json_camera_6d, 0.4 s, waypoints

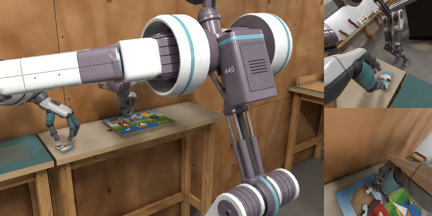R -182 29 1564, -7 87 50, 43 -42 80, 0, tips 21 46 153, 34 66 155, 8 66 155. L -410 117 1256, 5 95 31, -100 7 -5, 34, tips 21 -31 153, 34 -85 155, 9 -85 155. Base. Camera 552, -1 -95 -31
{"right": {"position": [-0.182, 0.029, 1.564], "rotation": [-0.898, -0.274, 0.344, 0.433, -0.419, 0.798], "gripper": 0.000, "thumb": [0.021, 0.046, 0.153], "index": [0.034, 0.066, 0.155], "middle": [0.008, 0.066, 0.155]}, "left": {"position": [-0.410, 0.117, 1.256], "rotation": [0.070, 0.304, -0.950, -0.996, 0.068, -0.052], "gripper": 0.034, "thumb": [0.021, -0.031, 0.153], "index": [0.034, -0.085, 0.155], "middle": [0.009, -0.085, 0.155]}, "base": [0.000, 0.000, 0.000]}

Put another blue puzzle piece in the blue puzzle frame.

{"right": {"position": [-0.181, 0.033, 1.566], "rotation": [-0.898, -0.274, 0.344, 0.433, -0.419, 0.798], "gripper": 0.000, "thumb": [0.021, 0.050, 0.151], "index": [0.033, 0.063, 0.154], "middle": [0.008, 0.064, 0.154]}, "left": {"position": [-0.410, 0.117, 1.256], "rotation": [0.070, 0.304, -0.950, -0.996, 0.068, -0.052], "gripper": 0.034, "thumb": [0.021, -0.030, 0.153], "index": [0.034, -0.085, 0.155], "middle": [0.009, -0.084, 0.155]}, "base": [0.000, 0.000, 0.000]}
